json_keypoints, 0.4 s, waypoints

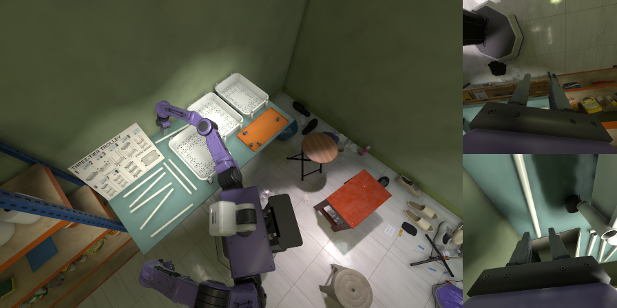R 448 -720 91, 30 15 -94, -43 90 1, 36. L 430 99 144, 0 0 -100, 97 25 0, 38. Base. Camera 97 87 1259, -5 -43 -90, -99 16 -2
{"right": {"points": [412.3, -737.7, 203.8, 459.8, -744.9, 90.3, 435.9, -694.4, 90.9]}, "left": {"points": [430.2, 99.6, 264.5, 458.7, 106.7, 144.5, 402.2, 92.0, 144.4]}, "base": [0.0, 0.0, 0.000]}

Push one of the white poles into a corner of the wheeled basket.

{"right": {"points": [429.7, -740.3, 127.8, 478.3, -749.1, 15.0, 455.1, -698.3, 14.8]}, "left": {"points": [430.3, 100.1, 264.2, 458.7, 107.2, 144.2, 402.3, 92.5, 144.2]}}
